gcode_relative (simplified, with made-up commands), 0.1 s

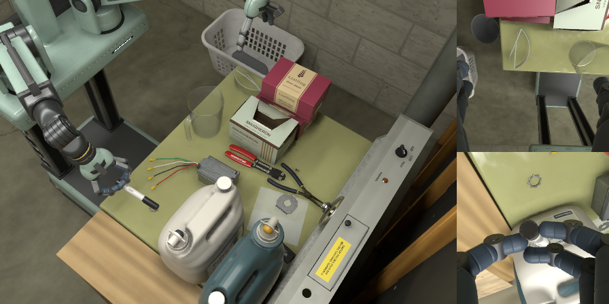R 564 -265 170, 44 17 -88, 15 95 26, 2, tips 0 -13 130, 12 13 132, -12 -2 125. L 598 304 324, 1 0 -100, 0 -100 0, 126, tips 0 75 145, 12 -74 147, -12 -74 147. Camera 1106 -535 1256, -30 42 -86, 80 60 2

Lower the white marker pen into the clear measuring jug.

T1 G91 G1 X3.7 Y12.7 Z4.2 A2.1 B1.2 C-2.9 S0.0
T1 M100 (index) 0.0 -1.6 -1.2
